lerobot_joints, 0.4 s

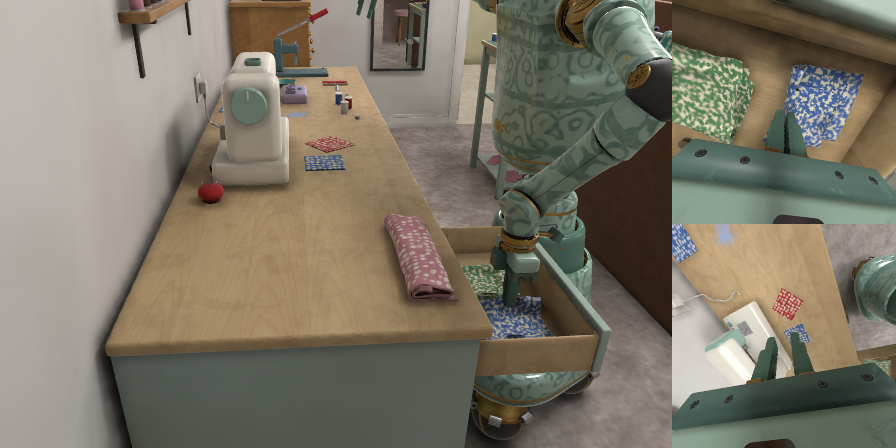R joints 117 65 -82 113 139 -125 17, 465 -319 512, 26 -2 -97, -94 24 -26, 20. L joints 51 80 -104 109 61 -46 63, 250 433 47, 0 2 -100, 0 100 2, 3. Torso joints 305. Base. Camera 664 1324 686, -6 -89 -46, -100 7 0
{"right_j1.pos": 116.7, "right_j2.pos": 64.6, "right_j3.pos": -81.7, "right_j4.pos": 113.3, "right_j5.pos": 138.9, "right_j6.pos": -125.1, "right_j7.pos": 16.9, "right_grip.pos": 18, "left_j1.pos": 51.3, "left_j2.pos": 79.8, "left_j3.pos": -104.0, "left_j4.pos": 109.1, "left_j5.pos": 61.1, "left_j6.pos": -46.4, "left_j7.pos": 62.8, "left_grip.pos": 3, "t1.pos": 304.9, "forward.pos": 0.0, "left.pos": 0.0, "turn_left.pos": 0.0}

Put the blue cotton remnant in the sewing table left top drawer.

{"right_j1.pos": 116.7, "right_j2.pos": 64.6, "right_j3.pos": -81.7, "right_j4.pos": 113.3, "right_j5.pos": 138.8, "right_j6.pos": -125.1, "right_j7.pos": 16.9, "right_grip.pos": 18, "left_j1.pos": 50.5, "left_j2.pos": 78.6, "left_j3.pos": -103.9, "left_j4.pos": 108.6, "left_j5.pos": 60.0, "left_j6.pos": -46.3, "left_j7.pos": 64.2, "left_grip.pos": 5, "t1.pos": 305.0, "forward.pos": 0.0, "left.pos": -0.1, "turn_left.pos": 0.0}
